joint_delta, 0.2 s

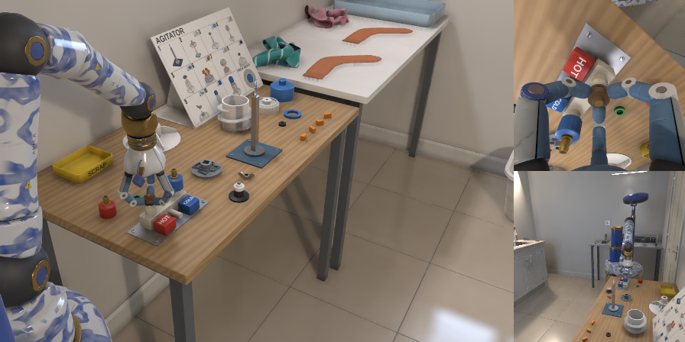R joints 21 14 -11 118 4 48 -88, 392 -196 66, 1 -1 -100, 58 81 0, 22, tips 0 -20 132, 16 9 132, -16 9 132. Torso joints 406. Base. Camera -594 -274 751, 84 -14 -53, -15 -99 2

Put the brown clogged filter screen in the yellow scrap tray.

R498487500489496524505485t500503498i495497497m505498497 B500500500
